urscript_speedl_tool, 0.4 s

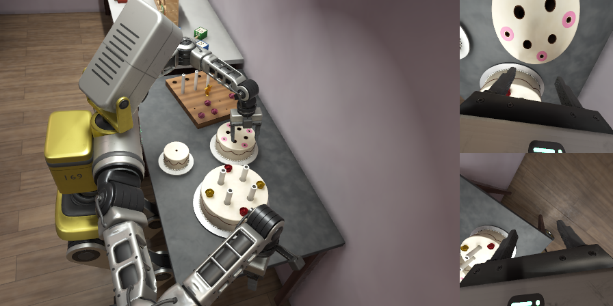R 182 793 330, 13 99 -5, -36 0 -93, 80. L 185 906 889, 12 99 -11, 99 -11 11, 80. Base. Camera 1062, 11 74 66, 99 -14 0

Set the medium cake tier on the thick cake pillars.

speedl(in_tool([0.000, 0.000, 0.000, 0.00, 0.00, 0.00]), a=5) # right
rq_move(70) # right
speedl(in_tool([0.068, 0.042, 0.018, 0.10, -0.24, -0.57]), a=5) # left
rq_move(69) # left
set_base([0.000, 0.000, 0.000])
